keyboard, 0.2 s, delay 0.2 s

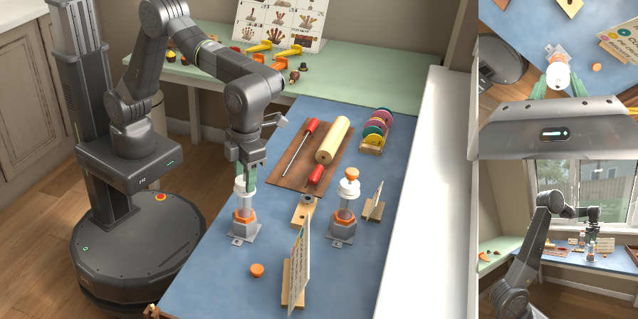R 13 687 869, 0 100 0, 46 0 -89, 46. Camera 852, 0 58 81, 100 0 0

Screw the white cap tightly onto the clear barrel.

> e24 x6
